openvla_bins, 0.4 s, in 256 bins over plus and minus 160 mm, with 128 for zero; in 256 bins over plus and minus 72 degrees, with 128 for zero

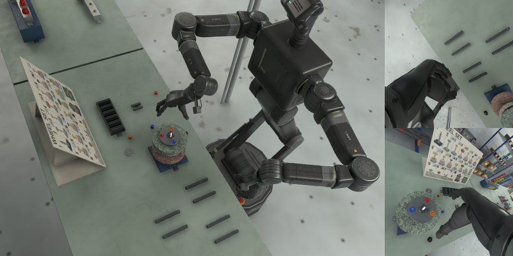R -80 -54 1490, -13 56 82, -99 -16 -5, 96, tips 16 -12 123, 24 106 124, 6 106 126, -10 41 66, -22 39 59. L 178 213 1395, -50 -17 85, -24 -91 -33, 40, tips 15 -19 124, 21 -74 125, 4 -75 125, -12 -75 122, -28 -77 109. Base. Camera 2294, 11 -56 -82

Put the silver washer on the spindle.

129 129 127 128 128 128 255 128 128 128 128 128 128 128 128 128 128 128 128 128 128 128 129 129 128 128 128 128 106 128 128 128 128 128 128 128 128 128 128 128 128 128 128 128 133 100 134
